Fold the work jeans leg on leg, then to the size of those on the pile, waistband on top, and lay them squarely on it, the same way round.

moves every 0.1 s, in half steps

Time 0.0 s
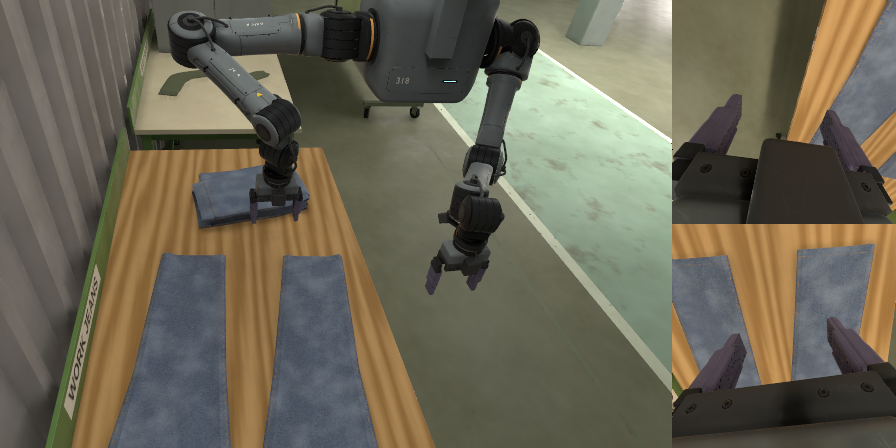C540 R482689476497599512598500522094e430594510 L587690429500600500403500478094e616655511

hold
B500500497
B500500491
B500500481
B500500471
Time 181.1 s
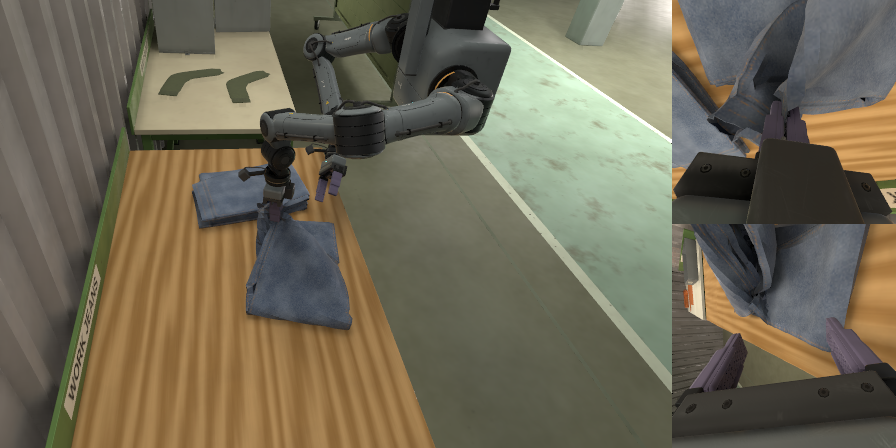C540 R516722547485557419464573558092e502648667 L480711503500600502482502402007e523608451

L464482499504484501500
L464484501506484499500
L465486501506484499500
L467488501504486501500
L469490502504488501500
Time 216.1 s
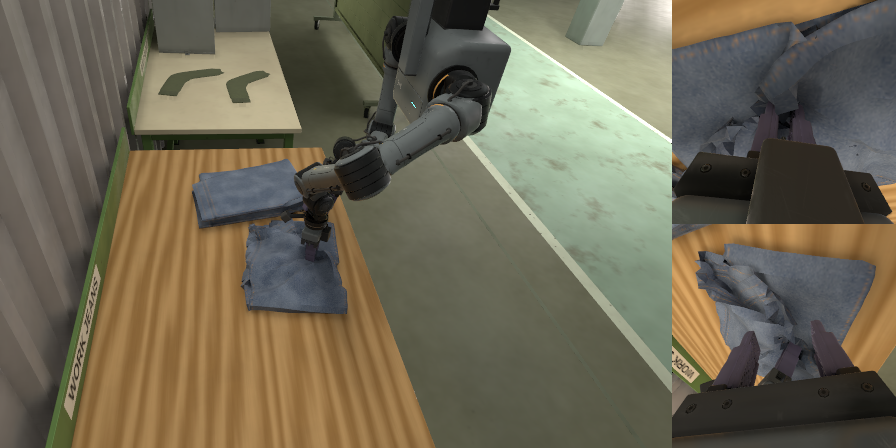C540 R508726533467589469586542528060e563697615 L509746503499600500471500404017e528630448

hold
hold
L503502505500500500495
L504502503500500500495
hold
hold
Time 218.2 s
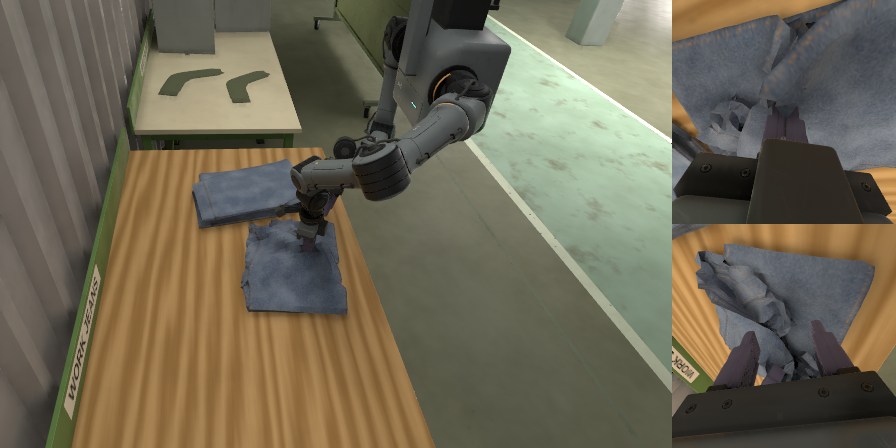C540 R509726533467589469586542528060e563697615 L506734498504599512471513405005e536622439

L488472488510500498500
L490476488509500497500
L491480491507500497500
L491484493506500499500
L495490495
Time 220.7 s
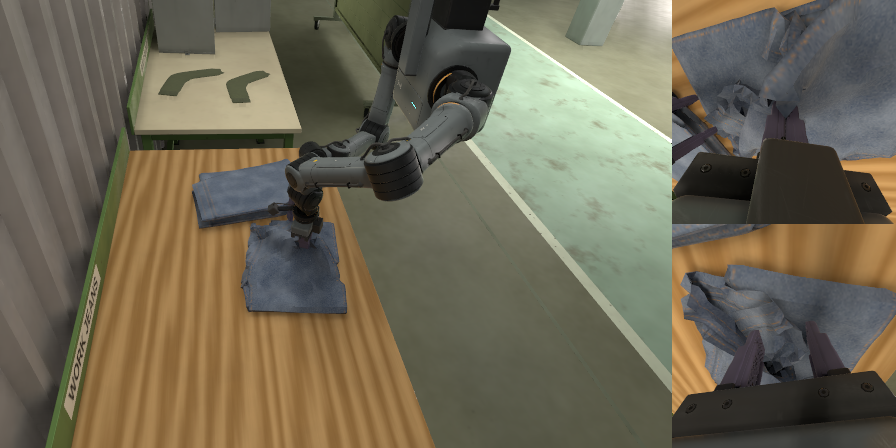C540 R496736534488598482590518539050e556696612 L503727495506598520471521406005e540619435

R490528501508496489500e502496476
R490534499505498491500
R492536499
R496536499
R498530498500500502492
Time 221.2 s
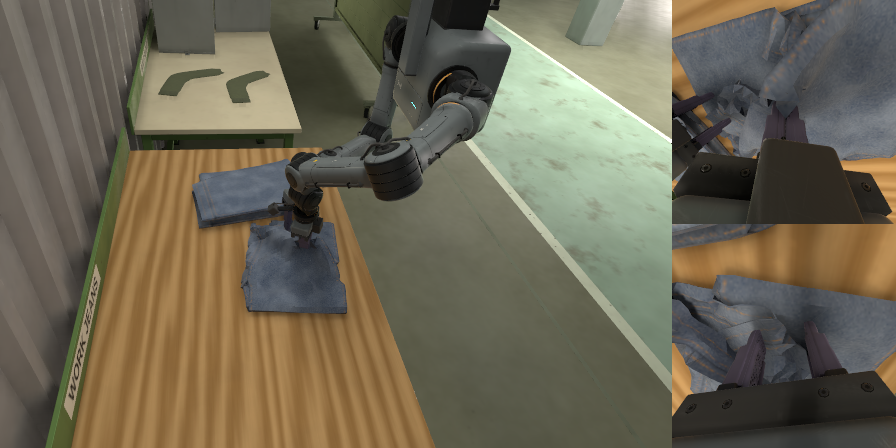C540 R494746534494599486591512540040e557695606 L503727495506598520471521407005e540619435

R500516498
R502506500500500500492
R504502503
R506502503500500500492
R508502503
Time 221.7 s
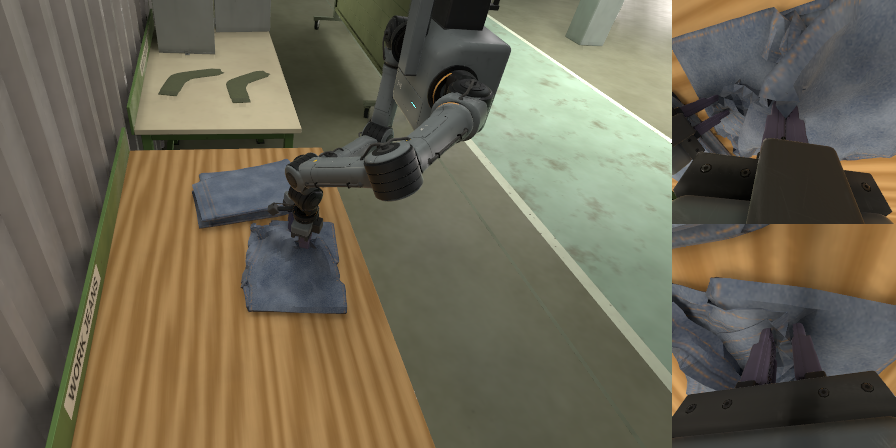C540 R495747534493599486591512540023e559695606 L503727495506598520471521407005e540619435

R506502503500500500493
R506502503
R506502503500500500493
R506502503
R506500503500500500495
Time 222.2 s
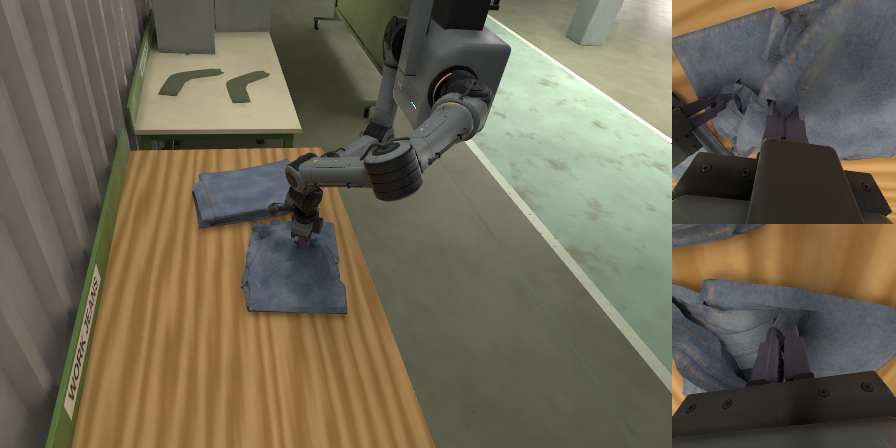C540 R496747534493599485591512540009e560696608 L503727495506598520471521406005e540619435

R506500503500500500495
R506502503
hold
hold
R502502502500500498490
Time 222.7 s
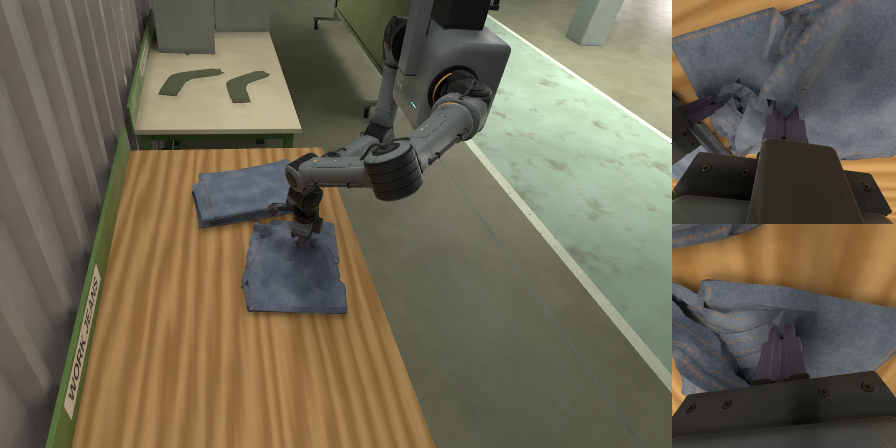C540 R497747535493599485591513540004e560696608 L503727495506598520471521406005e540619435

hold
hold
R504496503498500502500
R510490503495500505500
R514488504495502507500
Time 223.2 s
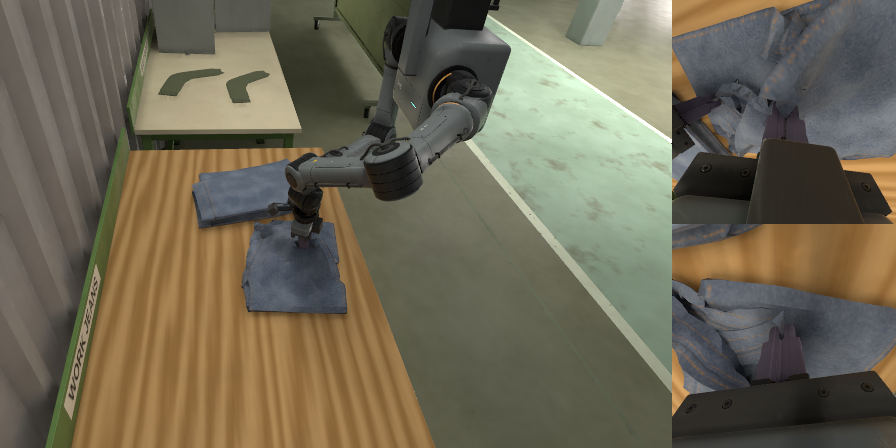C540 R498746535491598483590516540004e562696610 L503727495506598520471521407005e540619435

R516488504495502509500
R516488504493502509500
R517492507491500509500
R519496507490502511500
R521500505490502511500
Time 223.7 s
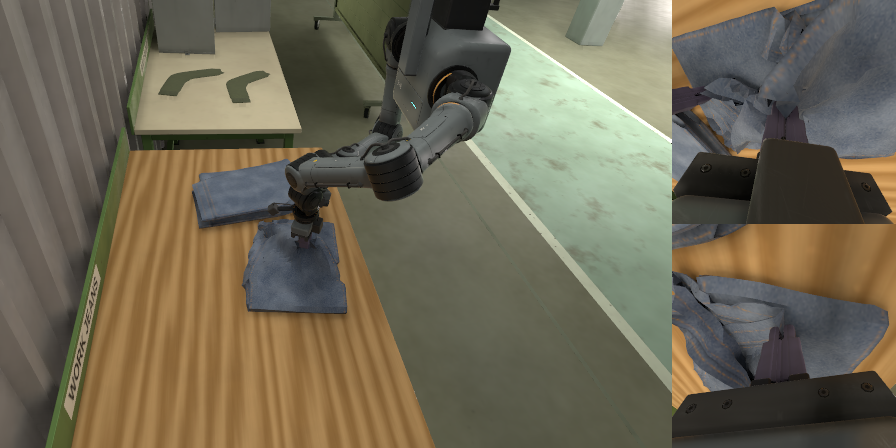C540 R503744537481595476589527536004e569697617 L503727495506598520471521407005e540619435

R521504505493502509500
R519506507493502509500
R516506504493502507500
R516508504495500505500
R510504503497500504500
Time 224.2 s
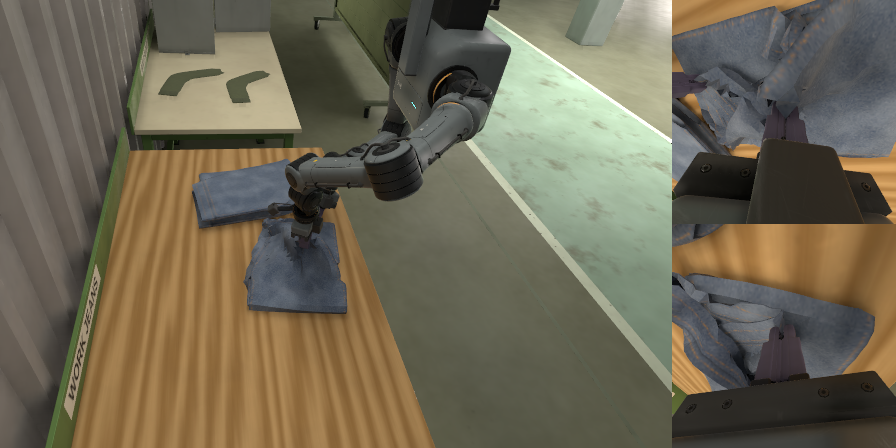C540 R507745538474592470587535534004e577697622 L503727495506598520471521406005e540619435

hold
hold
hold
hold
R500504500500500500510
R500506500500500500519
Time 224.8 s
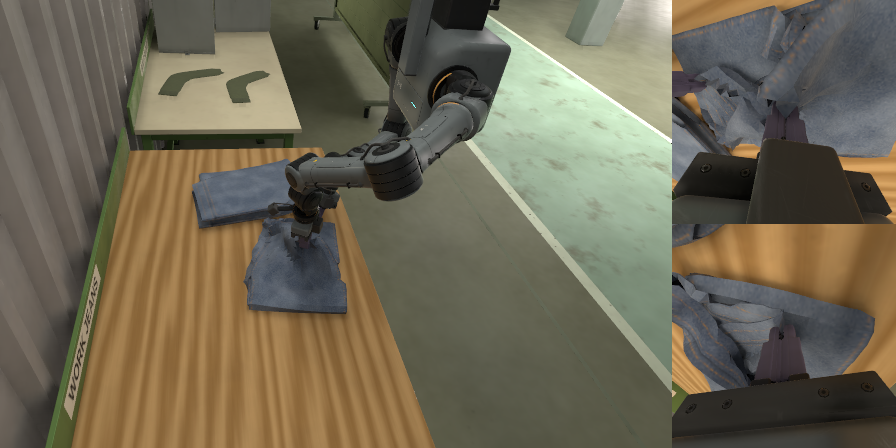C540 R507746538474592470587536533004e578697622 L503727495506598520471521406005e540619435

hold
R502502502
hold
hold
hold
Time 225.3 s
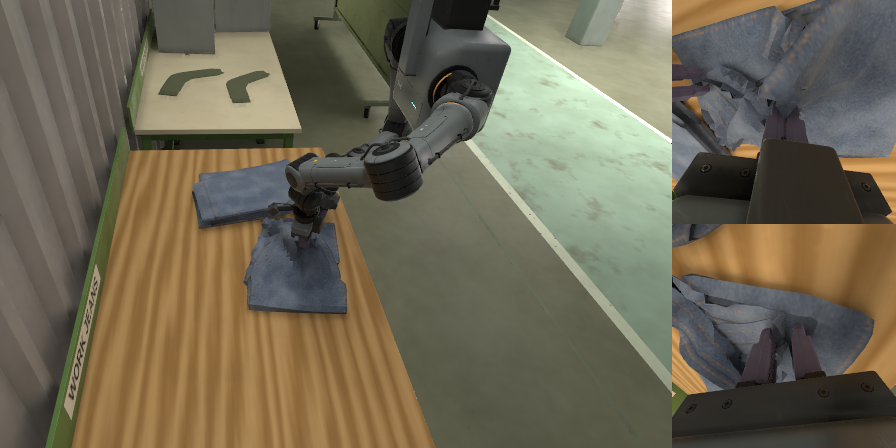C540 R507746538474592470587535533023e578697622 L503727495506598520471521406005e540619435

hold
hold
hold
hold
hold
hold
hold
hold
hold
hold
hold
hold
hold
hold
R500500500
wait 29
R500500500500500500510
R500498500
R500494500500500500516
R504486503
R507478505500498500509e493500509
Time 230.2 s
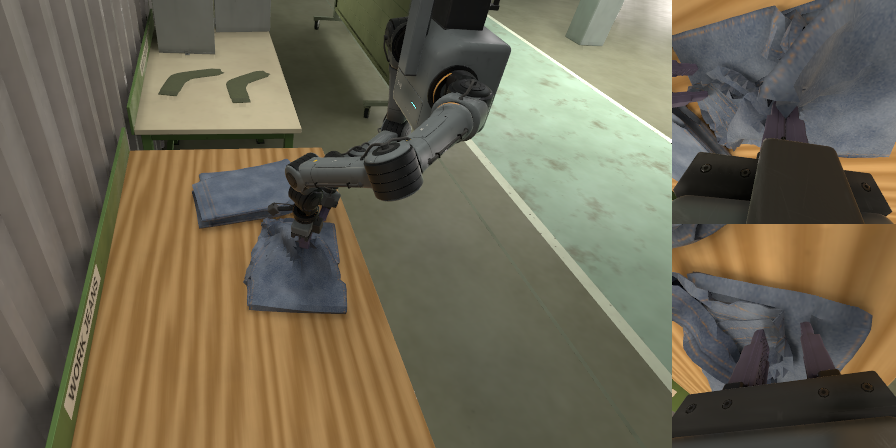C540 R508745538474592470587536533039e577697623 L503727495506598520471521406005e540619435

R508474499499496504500
R507474493501492510503
R508472489500488514500
R508470487500486516503
R509472481500486516500
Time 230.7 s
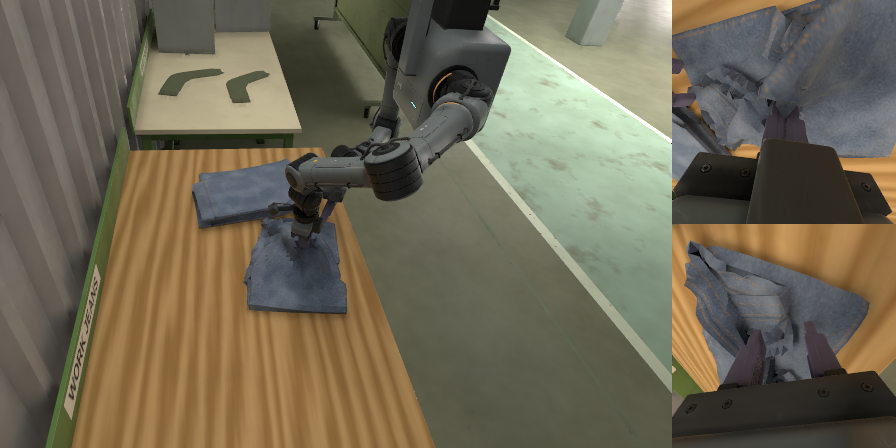C540 R510736536467588467579545542046e569697630 L503727495506598520471521407005e540619435

R505478479499484518500
R504484474497480518500
R504488474495480518504
R502492472494480515500
R500492470494480515500
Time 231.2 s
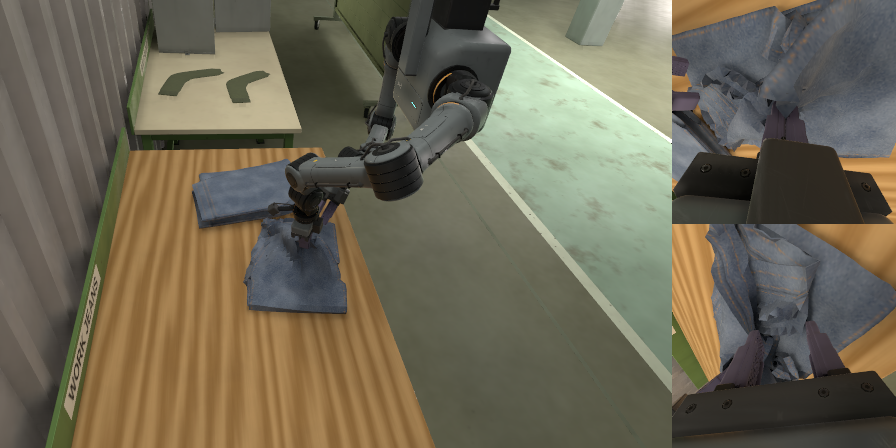C540 R511733529460581457562558553050e565697633 L503727495506598520471521407005e540619435

R498494469494480515500e514500500
R496494473494482513500
R495496477494486511500
R495498481497488510503
R498500490
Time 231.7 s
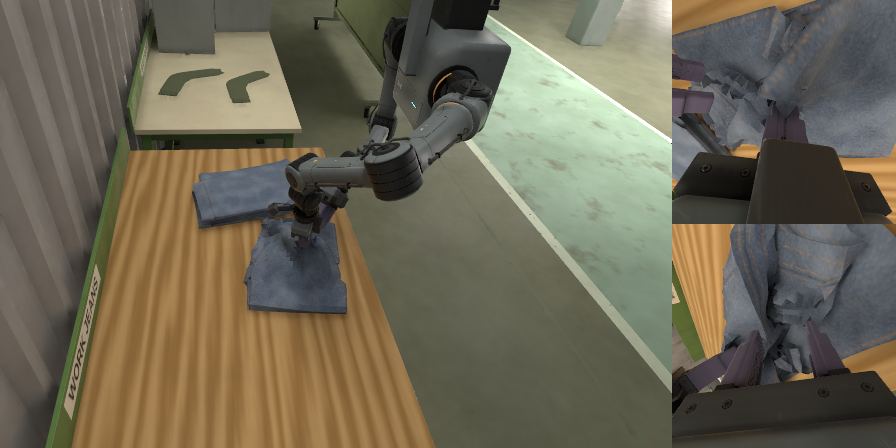C540 R510732522458575448547567558050e566697633 L503727495506598520471521406005e540619435

hold
hold
hold
hold
hold
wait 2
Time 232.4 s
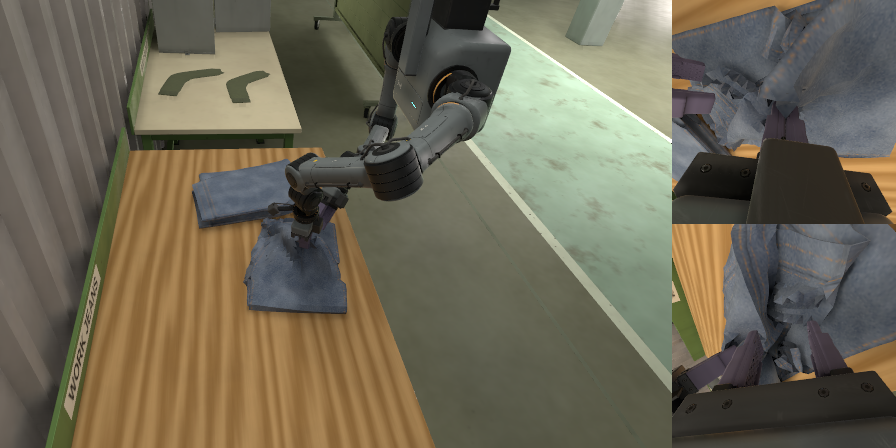C540 R510732522458574448547567558053e566697633 L503727495506598520471521407005e540619435

L496502497504502499500
L495504495509504497500
L493506491511504496500
L490506488513504496500
L490508488513506496500
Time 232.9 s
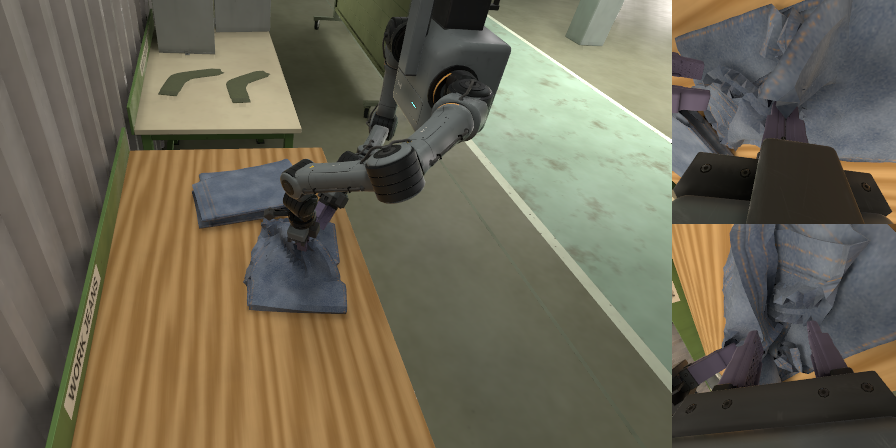C540 R510732522458574448547567558053e566697633 L501728493509596527469529409005e541620434

L490510488515506496500
L488512488515506494500
L486512484515506494500
L486510484515506494500
L486512484515506494500
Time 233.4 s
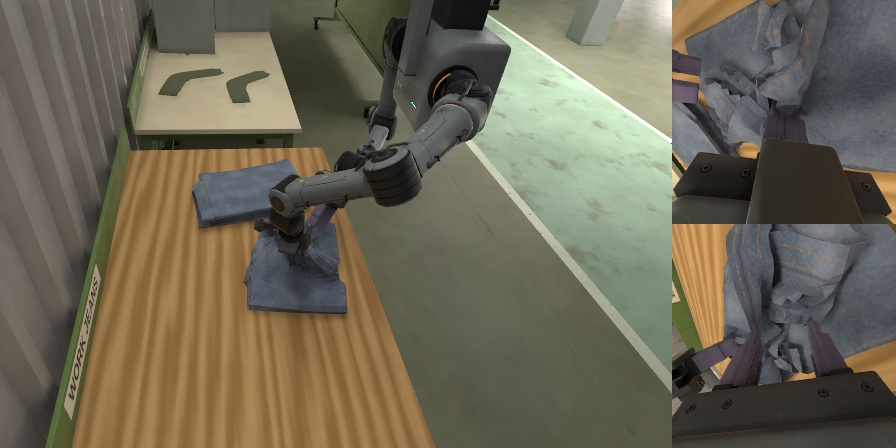C540 R510732522458574448547567558053e566697633 L498731490516590540466543416005e540622435

L488512486513506494500
L488510486511506496500
L490508486510504498500
L492508489509504497500
L495506495504502499500
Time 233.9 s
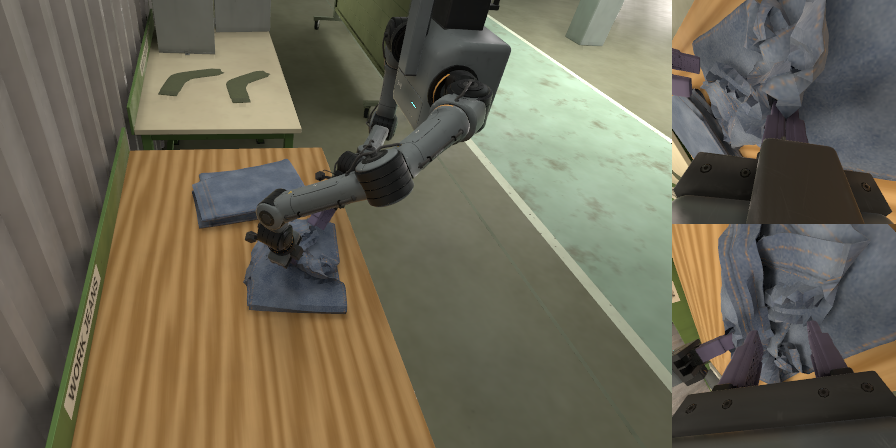C540 R510732522458574448547567558053e566697633 L495734486522585548464553423005e537625438

hold
hold
hold
hold
R499498496503498505500
R501498492509496507500
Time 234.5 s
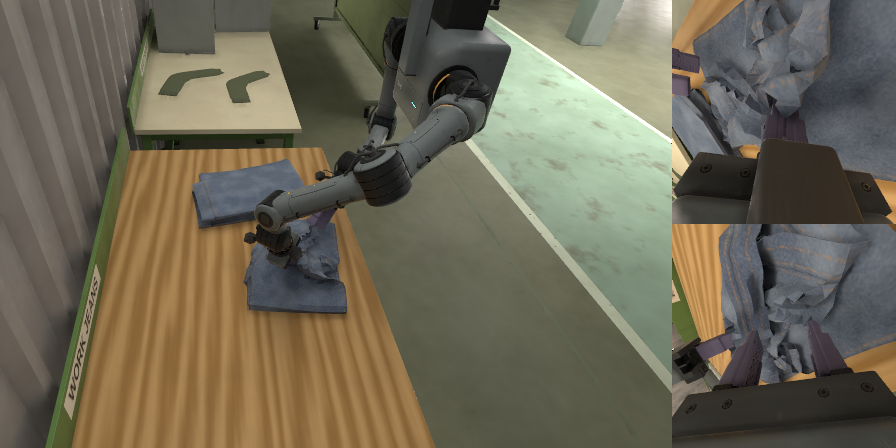C540 R510731522457574449546567559053e565697633 L495734486522585548464553423005e536625439

R501498490513494508500
R501498490515492510500
R502498488517492511500
R502498488519492511500
R502496486520490513500 L500498498
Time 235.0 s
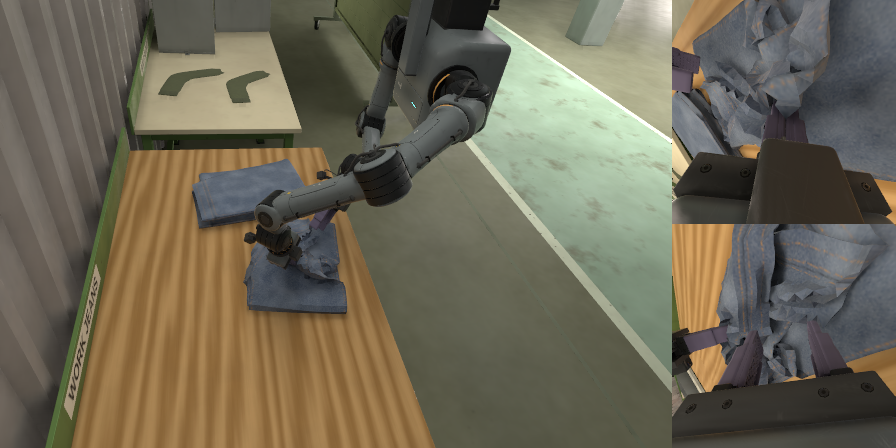C540 R511731519453577457535561571053e553696627 L495734486522585548464553423005e536625439

R502496484522490513500
R502498484522490513500
R502498484522488515500e441478445
R504500484524488516500e440470439
R505500482524488516497e431458433
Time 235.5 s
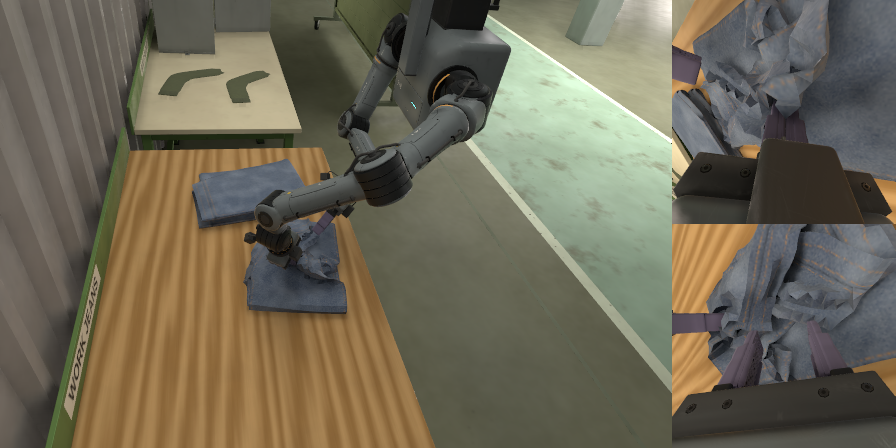C540 R512730515446578468518548586053e535691613 L495734486522585548464553423005e537625438

R501498482526488516500e427450431
R500498484526488516500e435446432
R502498484526488516500e451448438
R502498484526488516500e465456448
R502498484524488514500e480468459
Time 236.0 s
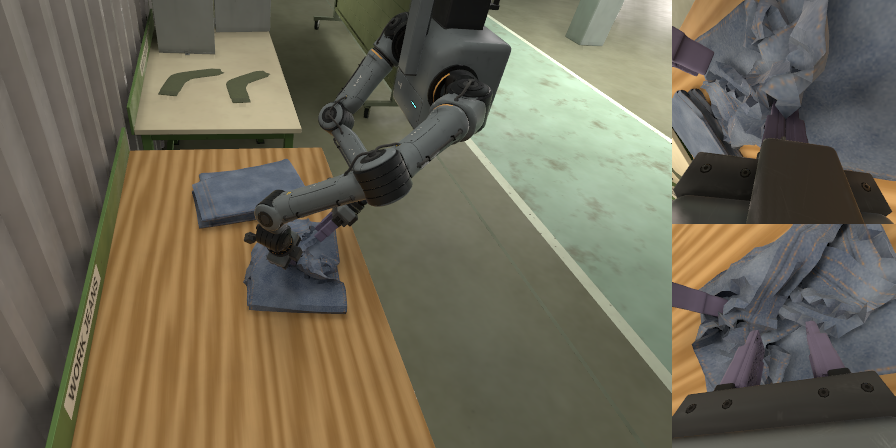C540 R512730510437575478503530595050e520677595 L495734486522585548464553423005e537625439

R500500484524490514500e491476464
R498502484524490516500 L500500500
R498502484522488515500
R498504484522488513500
R498504486521490511500
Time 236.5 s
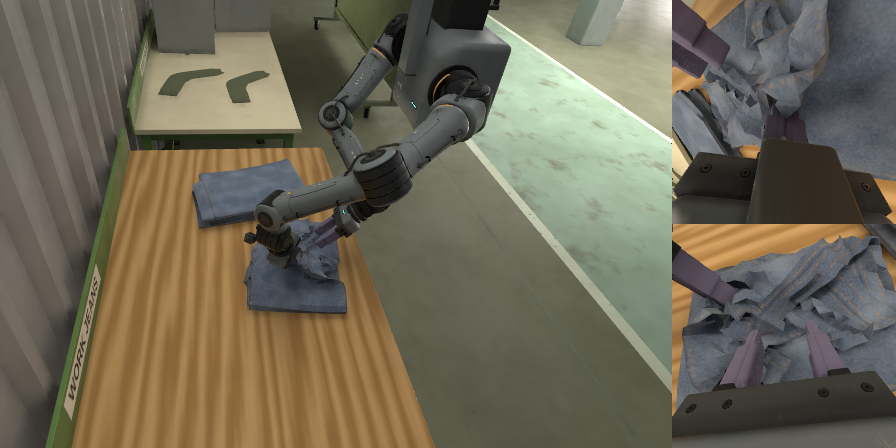C540 R511730506427568488488505599050e520672586 L495734486522585548464553423005e537625438

R499502492511494508500
R500502498504498503500e493500509
Re485502520
R498500502
Re489502517
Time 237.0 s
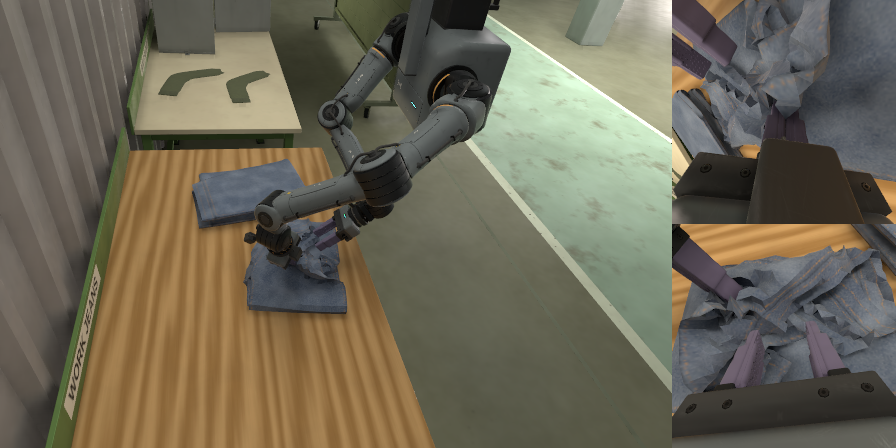C540 R511731505425566490486499599050e519672586 L495734486522585548464553423005e537625438

hold
Re494502515
hold
hold
R501500496504498503500e499504504
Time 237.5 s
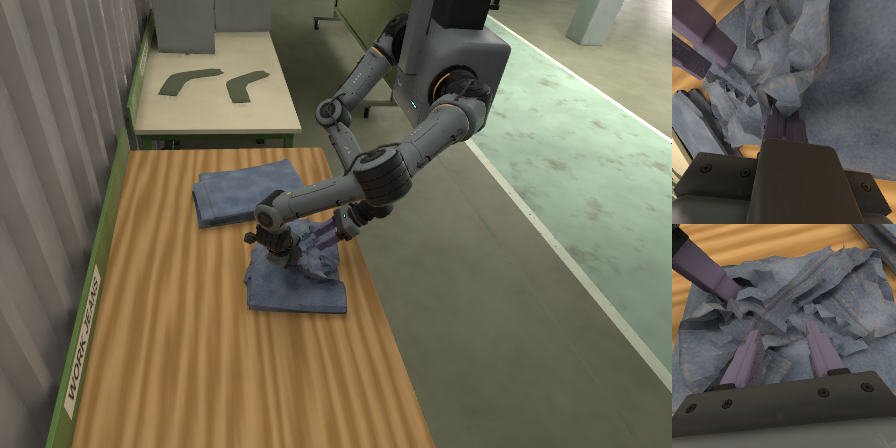C540 R511731505425566490486499599050e517672589 L495734486522585548464553423005e537625439

R498502490511494508500
R494504487515492510500
R496504487517492511500
R498506490515492508500
R497504491513494508500
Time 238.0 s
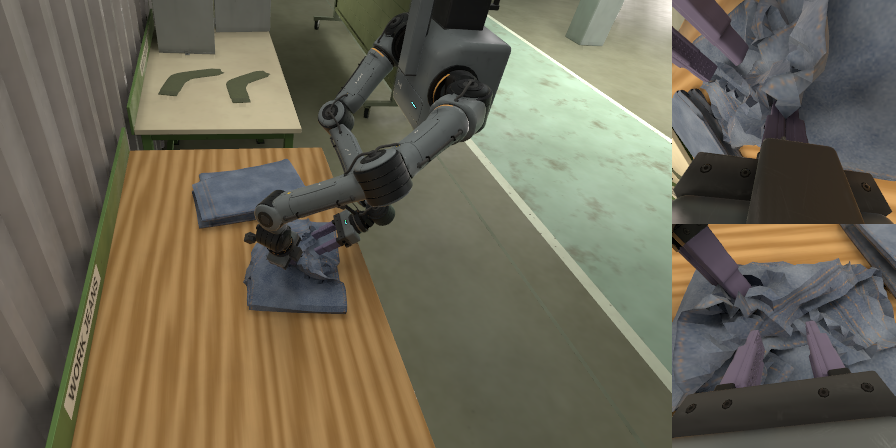C540 R510732502420560493480485597050e520671585 L495734486522585548464553423005e537625438

R497502493509496505500
hold
hold
hold
hold
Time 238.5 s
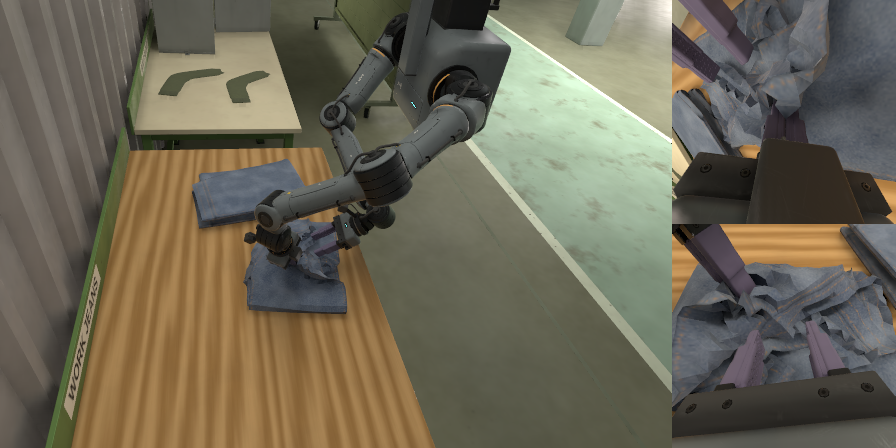C540 R510732501419559494479481596050e521671583 L495734486522585548464553423005e537625438

hold
R494506499504496501500
R488512498508494499497
R482514499509492497500
R480516497509492495500
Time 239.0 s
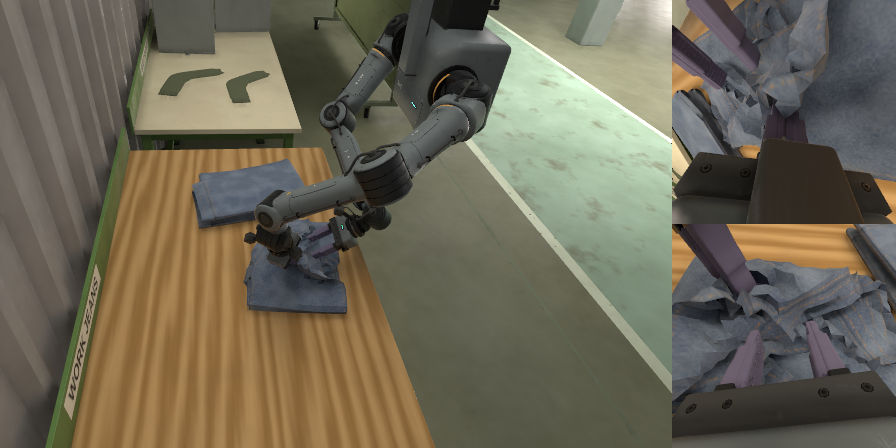C540 R507735500420560493474476593050e521671584 L495734486522585548464553423005e537625438

R478518497511490496500
R478518497512490498500
R478518497510490498500
R482516497511490496500
R484514500511492496500
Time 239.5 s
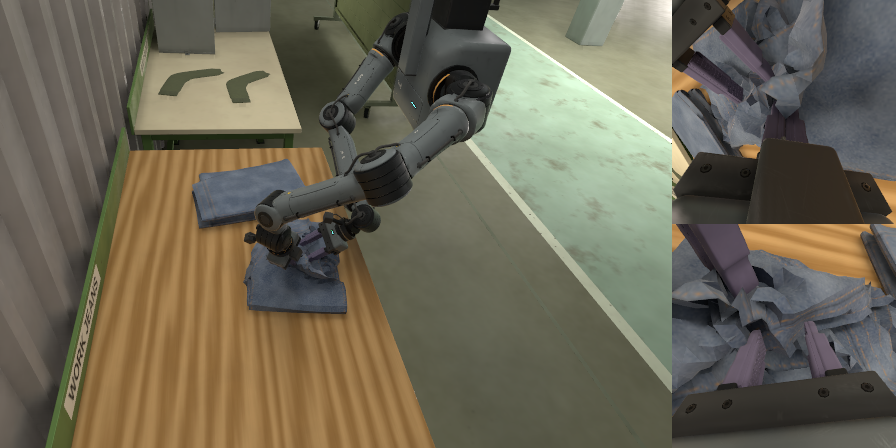C540 R501740500423563493465467588047e520672585 L495734486522585548464553423005e537625438

R486512498507494497500
hold
R496502499502498500500
hold
R500502500500500500492
hold
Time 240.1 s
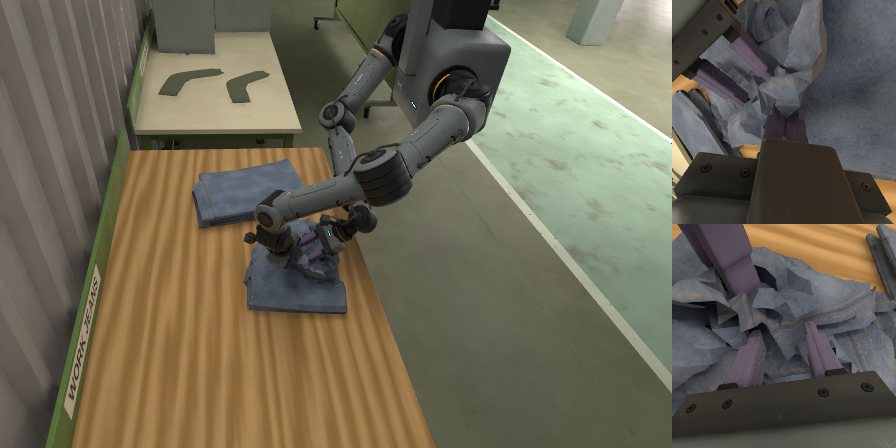C540 R500741499424564493462465586047e520672585 L495734486522585548464553423005e537625438

R498500502
hold
R498500500
hold
R500500500500500500492
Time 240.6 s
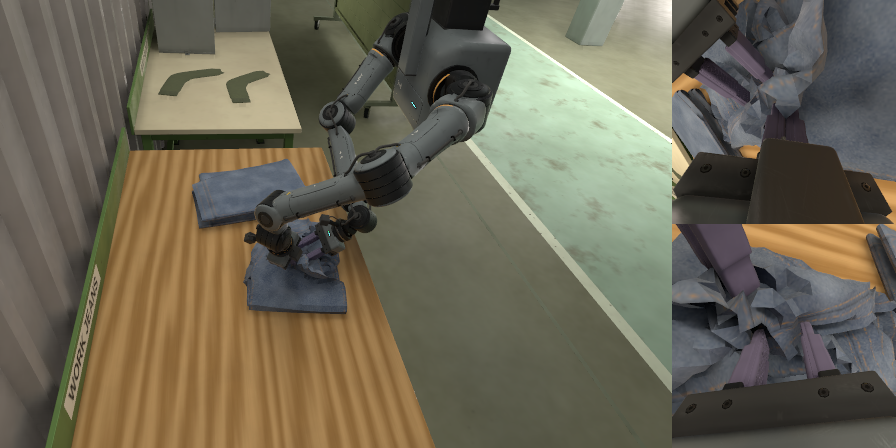C540 R500741499424564493462465586032e520672585 L495734486522585548464553423005e537625438

hold
R498500502
hold
R498500500500500500492
hold
hold
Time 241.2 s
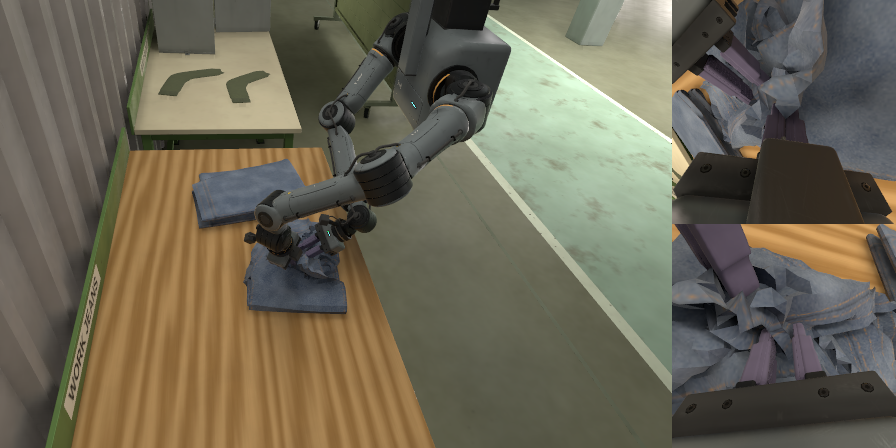C540 R500741499424564492462465586023e520672585 L495734486522585548464553423005e537625438

hold
R498500502500500500492
hold
hold
hold
R498502500502502500494
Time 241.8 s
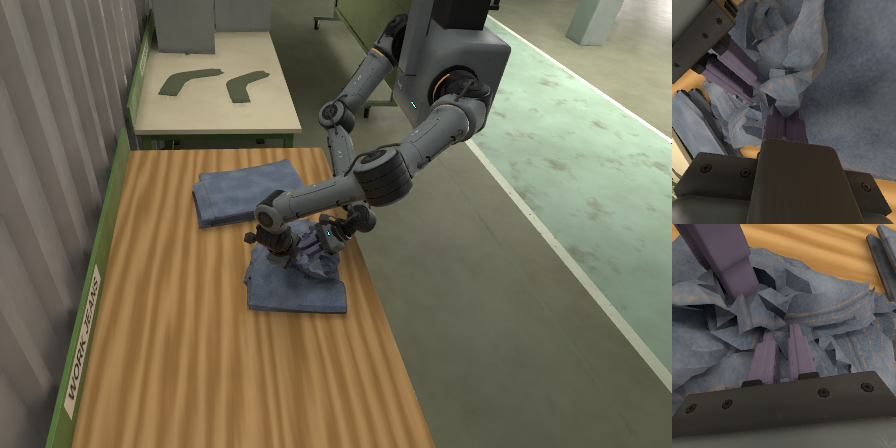C540 R499741500424564492462466586015e520672585 L495734486522585548464553423005e537625438

hold
R500500502500500500500
hold
R498500502500500500495
hold
